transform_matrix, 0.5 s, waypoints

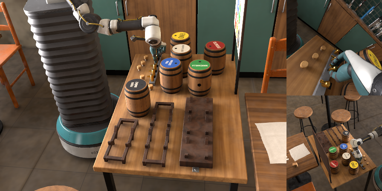R 470 -343 57, 0 0 -100, 28 96 0, 9, tips 15 34 124, 23 57 125, 6 58 126, -9 40 58, -21 39 53. Base. Camera 345 -1784 918, 2 80 -60, 99 -10 -10
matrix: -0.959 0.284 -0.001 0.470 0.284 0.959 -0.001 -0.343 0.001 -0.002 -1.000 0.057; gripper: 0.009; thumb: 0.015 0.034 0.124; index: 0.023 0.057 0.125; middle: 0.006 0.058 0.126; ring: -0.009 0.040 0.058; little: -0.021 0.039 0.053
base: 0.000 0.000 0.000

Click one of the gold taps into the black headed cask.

matrix: -0.848 0.527 -0.054 0.467 0.529 0.848 -0.023 -0.367 0.034 -0.048 -0.998 0.105; gripper: 0.000; thumb: 0.016 0.049 0.119; index: 0.023 0.050 0.123; middle: 0.005 0.050 0.122; ring: -0.010 0.042 0.056; little: -0.021 0.041 0.051
